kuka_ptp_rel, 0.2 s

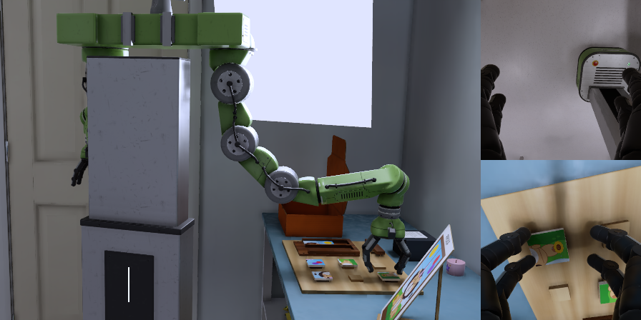R joints 84 9 26 67 134 128 -46, 131 -650 58, 0 1 -100, -11 99 1, 63, tips 18 -39 147, 18 39 147, -18 39 147, -18 -39 147. L joints 36 -40 88 65 61 -149 115, 354 392 188, 0 0 -100, 0 -100 0, 126, tips 18 74 147, 18 -74 147, -18 -74 147, -18 74 147. Torso joints 782. Base. Camera -1335 -558 560, 96 22 -14, 23 -97 3

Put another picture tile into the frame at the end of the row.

R: PTP_REL {A1 1.53, A2 3.17, A3 -0.94, A4 -3.41, A5 1.12, A6 -1.88, A7 -5.21}
R: GRIP(62.6)
L: PTP_REL {A1 0.04, A2 0.12, A3 -0.06, A4 -0.09, A5 0.00, A6 0.01, A7 -0.04}
